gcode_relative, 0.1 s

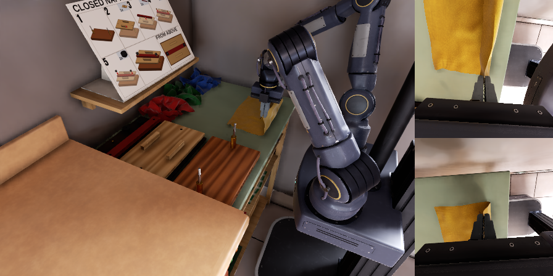R 369 -395 96, 0 0 -100, -100 0 0, 2. L 367 -127 96, 0 -5 -100, -100 0 0, 2. Base. Camera 161 797 680, 35 -71 -61, -89 -45 1

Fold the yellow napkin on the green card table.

T1 G91 G1 X8.2 Y0.0 Z-2.2 A0.0 B0.0 C0.0 S1.4
T2 G91 G1 X8.4 Y0.7 Z-2.5 A0.0 B0.0 C0.0 S0.8
